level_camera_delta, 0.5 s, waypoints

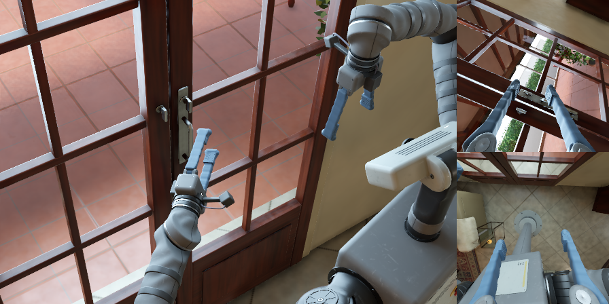R 310 1062 1084, 0 100 0, 70 0 72, 124. L -2 1168 1089, 23 -11 97, 25 97 5, 60. Camera 2353, 3 74 68, 100 -4 0

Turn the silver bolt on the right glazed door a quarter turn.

R500500500 L460478564515429499500
